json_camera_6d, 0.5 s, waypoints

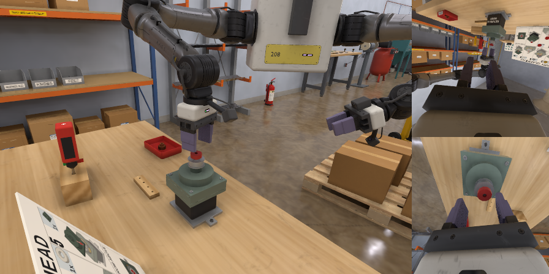R -22 11 616, -3 92 40, -57 32 -76, 57. L 357 -31 673, -91 35 20, -5 40 -91, 28. Base. Camera 467, 2 -91 -41
{"right": {"position": [-0.022, 0.011, 0.616], "rotation": [0.822, 0.249, -0.512, -0.569, 0.316, -0.759], "gripper": 0.057}, "left": {"position": [0.357, -0.031, 0.673], "rotation": [0.402, 0.846, 0.351, -0.048, 0.402, -0.914], "gripper": 0.028}, "base": [0.000, 0.000, 0.000]}

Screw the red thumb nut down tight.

{"right": {"position": [-0.002, -0.076, 0.658], "rotation": [0.987, 0.091, -0.134, -0.160, 0.397, -0.904], "gripper": 0.057}, "left": {"position": [0.357, -0.031, 0.673], "rotation": [0.401, 0.846, 0.351, -0.048, 0.402, -0.914], "gripper": 0.056}, "base": [0.000, 0.000, 0.000]}
